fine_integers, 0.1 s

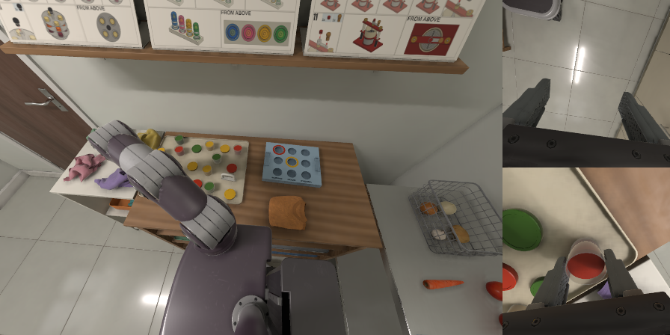R 473 -449 43, 10 -5 -99, 50 87 0, 49. L 323 432 191, 0 0 -100, 0 100 0, 94. Base. Head -86 57. Camera -52 -70 835, 4 -54 -84, -100 -7 0
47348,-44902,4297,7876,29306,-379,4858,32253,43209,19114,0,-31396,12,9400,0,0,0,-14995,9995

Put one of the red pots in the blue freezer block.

47353,-44912,5110,7873,29306,-379,4200,32274,43207,19109,-1,-31395,24,9400,-2,-4,0,-14977,9996
